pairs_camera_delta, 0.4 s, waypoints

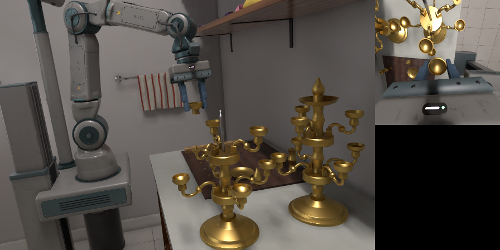R 23 -55 849, 17 98 4, -94 18 -30, 43. Base. Camera 479, -10 -97 -23

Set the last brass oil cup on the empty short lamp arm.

position x=-8 y=+41 z=-148 rotation rx=-0.7 ry=-3.6 rz=-1.0 grip=-10 | base forward=+0 left=+0 turn_left=+0.0
